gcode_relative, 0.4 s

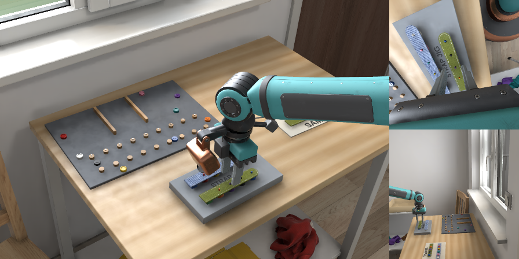R 499 37 70, 0 0 -100, -92 40 0, 35. Base. Camera 91 809 923, 43 -64 -64, -81 -59 4

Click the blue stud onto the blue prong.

G91 G1 X22.1 Y-6.9 Z11.9 A0.0 B0.0 C-16.5 S24.6
